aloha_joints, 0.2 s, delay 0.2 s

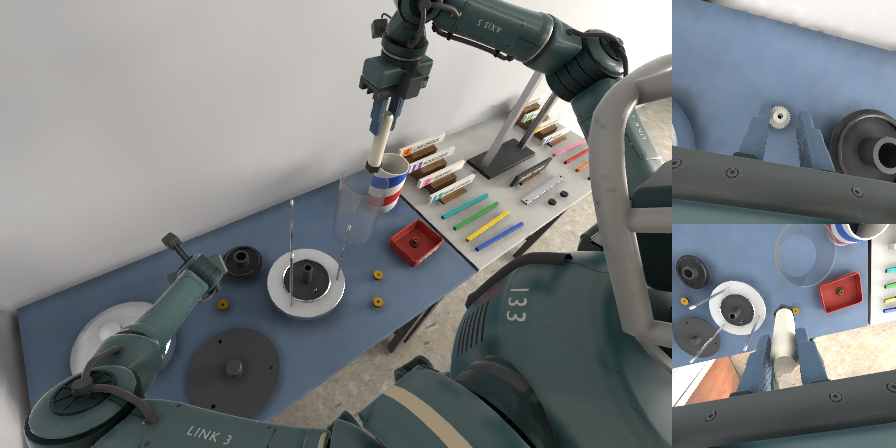R joints 114 22 -91 79 -69 101 -120, 486 -85 420, 0 0 -100, -1 -100 0, 25. L joints 76 47 -110 82 -135 37 -113, 599 299 52, 58 1 -81, 1 -100 -1, 28. Torso joints 405. Base. Camera 122 315 766, 47 -43 -77, -56 -82 11
[1.329, 0.817, -1.927, 1.437, -2.360, 0.639, -1.978, 0.25, 1.996, 0.385, -1.596, 1.384, -1.208, 1.769, -2.100, 0.22, 0.405, 0.000, 0.000, 0.000]

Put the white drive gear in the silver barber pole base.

[1.275, 0.767, -1.926, 1.336, -2.370, 0.582, -1.980, 0.25, 1.996, 0.385, -1.595, 1.385, -1.208, 1.769, -2.100, 0.13, 0.405, 0.000, 0.000, 0.000]
